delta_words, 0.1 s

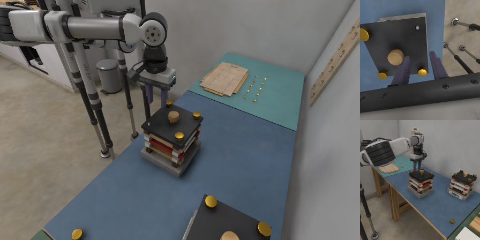R -55 368 474, 0 100 0, -92 0 40, 39. Base. Camera 613, 4 69 73, 100 -6 0

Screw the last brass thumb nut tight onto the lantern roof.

R left 30 down 9 near 49 ccw 11 B500500500
